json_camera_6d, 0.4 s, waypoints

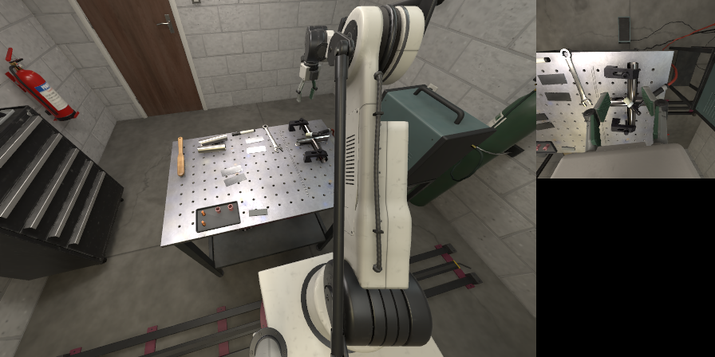R 188 -407 904, 0 60 80, 92 -31 23, 60. Camera 671, 0 -60 -80
{"arm": {"position": [0.188, -0.407, 0.904], "rotation": [-0.381, -0.738, 0.557, 0.924, -0.306, 0.228], "gripper": 0.060}}

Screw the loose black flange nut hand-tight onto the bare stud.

{"done": true}
